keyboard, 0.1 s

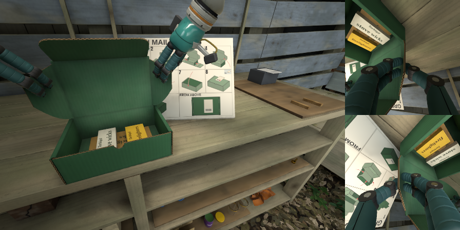R -25 99 390, -52 81 29, -46 3 -89, 0, tips 0 -9 145, 12 5 146, -12 7 147. L -288 99 292, 21 81 55, -92 -2 38, 0, tips 0 7 146, 12 -7 146, -12 -8 146. Base. Head -20 30. Camera 1059, 0 50 87, 100 0 0

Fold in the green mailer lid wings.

R> a2 s3 e5 L> d3 s1 q5
